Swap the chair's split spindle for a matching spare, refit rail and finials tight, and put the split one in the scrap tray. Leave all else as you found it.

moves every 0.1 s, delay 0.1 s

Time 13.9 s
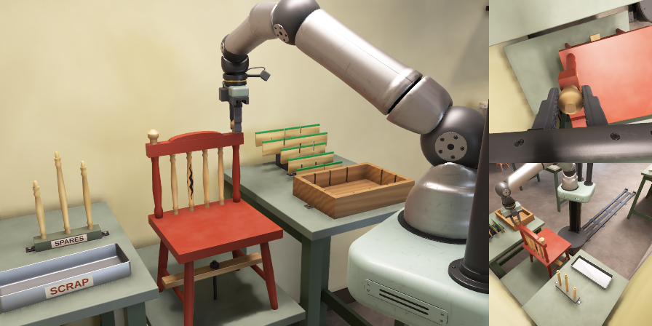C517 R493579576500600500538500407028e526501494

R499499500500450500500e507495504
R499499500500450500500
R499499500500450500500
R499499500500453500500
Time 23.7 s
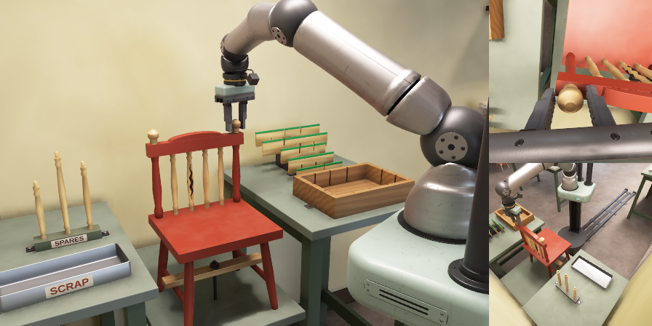C517 R493578576500600500417500444039e524502493

R500500500500555500500
R500500500500555500500
R500501500500554500500e491511496
R499501500500554501500
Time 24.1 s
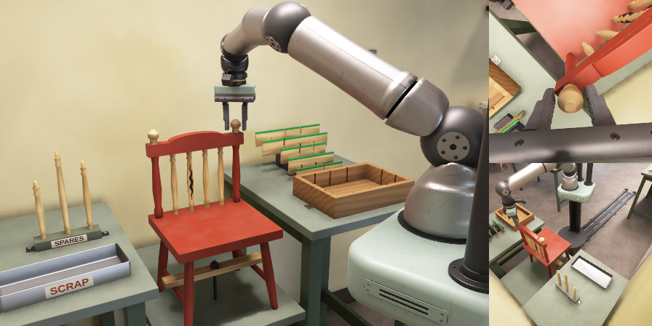C517 R493578576500600500403500524039e521505491

R500500500500554501500
R501499500500554500500e492509497
R500500500500554500500
R499501500500554500500
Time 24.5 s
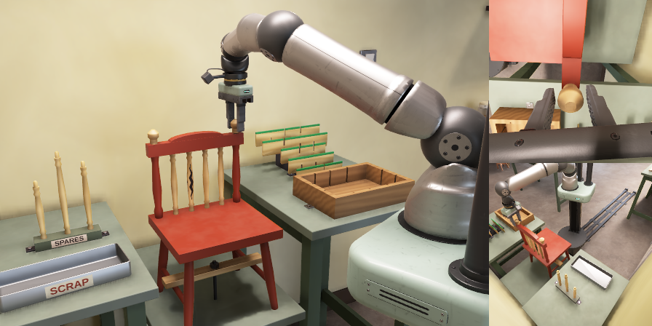C517 R493578576500600500452500588039e517509489

R501500500500554501500
R500501500500554500500e493511497
R499500500500555500500
R500501500500551500500
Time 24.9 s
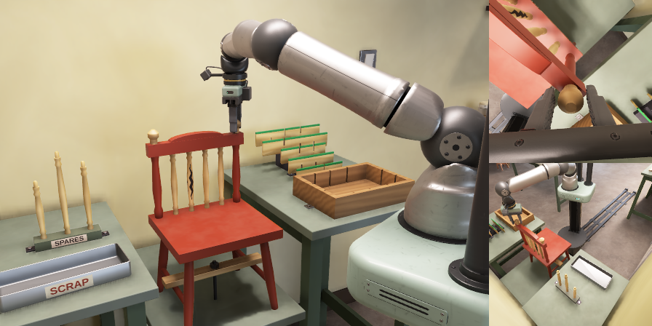C517 R493578576500600500533500594039e515513488

R501500500500531501500
R500500500500511500500
hold
R500500500500499500461
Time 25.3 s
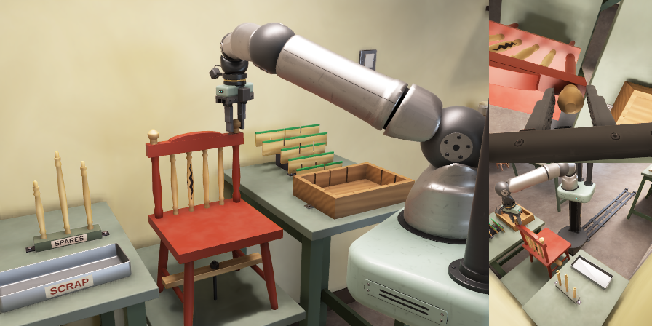C517 R493578576500600500566500575039e514515488

hold
hold
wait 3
R500500500500477500500e501499500
R500500500500454500500
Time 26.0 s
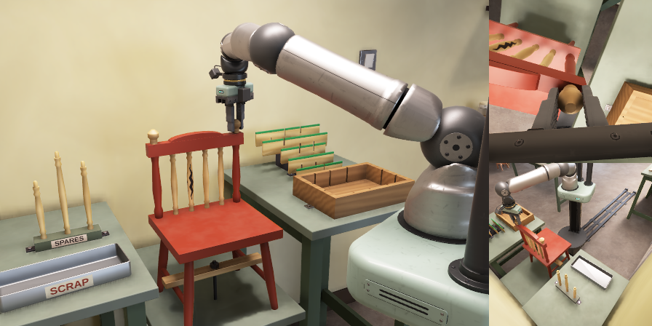C517 R493578576500600500566500575028e514515488

R500500500500447500500
R500500500500446500500e505492502
R500500500500445500500
R500500500500445500500
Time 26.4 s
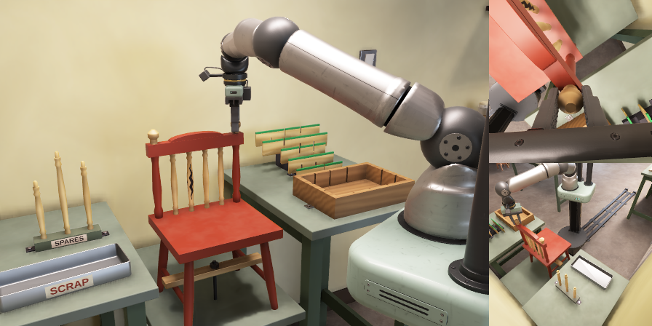C517 R493578576500600500496500600028e515512489

R500500500500446500500
R500500500500446499500e505493502
R500500500500445499500
R500500500500446500500
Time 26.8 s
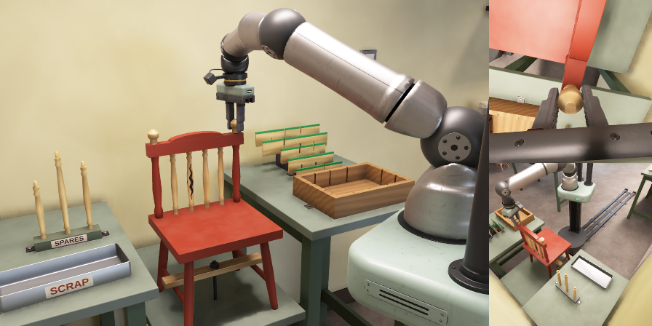C517 R493578576500600500423500564028e518508490

R500500500500446500500e506494503
R500500501500445500500
R500500501501445500500
R500500501501446500500
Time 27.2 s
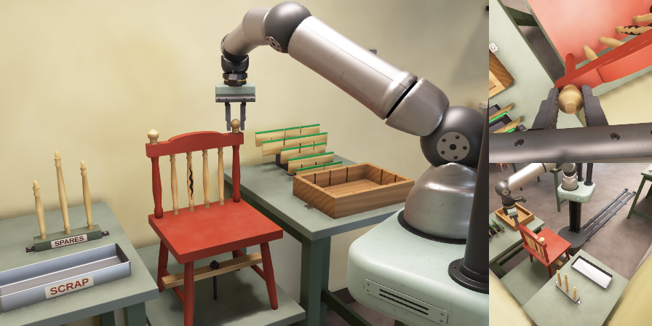C517 R493578576500600500401500486028e522505492

R499500500501446499500
R499500500501446500500e507494504
R499500501501446500500
R499500501501445500500
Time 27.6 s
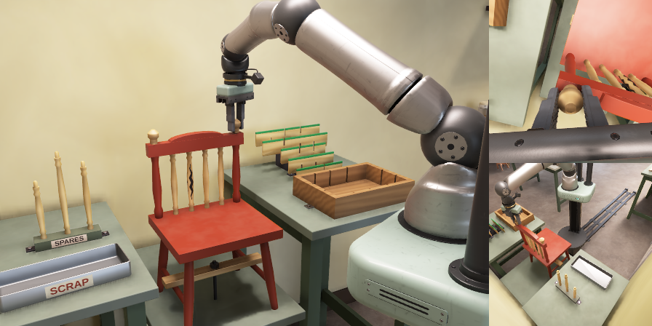C517 R493578576500600500444500417028e526501494

R499500500501445500500
R499500500501446500500e507494503
R499500500501446500500
R499500500501446500500
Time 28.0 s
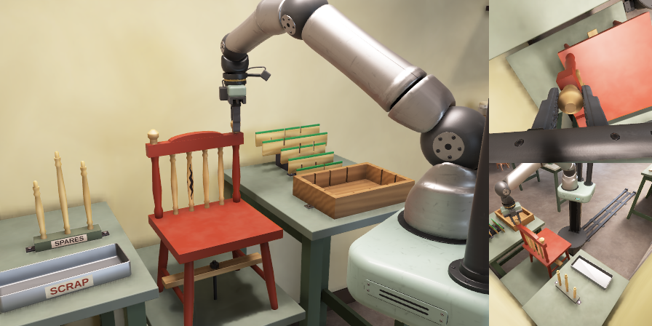C517 R493578576500600499524499403028e530499496

R499500500501445500500
R499500500501445500500e508495504
R499500500500446501500
R499500500500446500500
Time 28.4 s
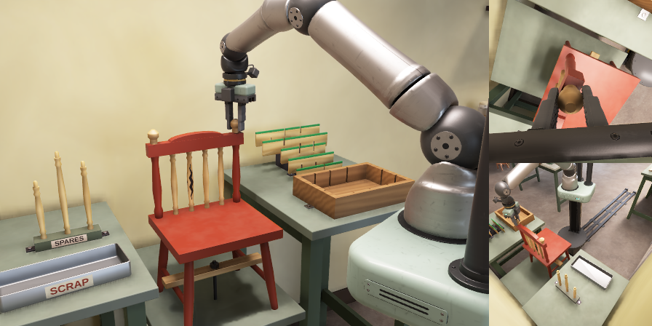C517 R493578576501600500588499453028e534497499

R499500500500446500500
R500500500500449501511
R500500500500469501500
R500500500500490500500
